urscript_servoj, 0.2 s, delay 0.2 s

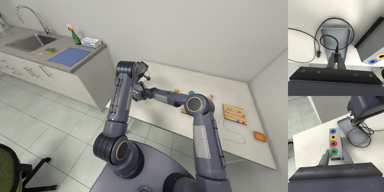R joints -31 83 23 62 -32 15 -18, 492 350 64, 19 69 -70, 96 -27 -1, 40. L joints 7 59 -18 57 -31 56 -87, 614 443 61, 1 37 -93, -100 -3 -3, 8. Torso joints 528. Camera 41 39 735, 55 30 -78, 48 -88 0
servoj([-0.5325, 1.4420, 0.4062, 1.0843, -0.5587, 0.2664, -0.3085]) # right
rq_move(163) # right
servoj([0.1259, 1.0296, -0.3108, 1.0019, -0.5330, 0.9732, -1.5265]) # left
rq_move(235) # left
set_torso([0.528])

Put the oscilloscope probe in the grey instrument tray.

servoj([-0.5359, 1.4406, 0.4020, 1.0845, -0.5592, 0.2659, -0.3056]) # right
rq_move(186) # right
servoj([0.0728, 1.0808, -0.3767, 1.0148, -0.6038, 0.9488, -1.4582]) # left
rq_move(255) # left
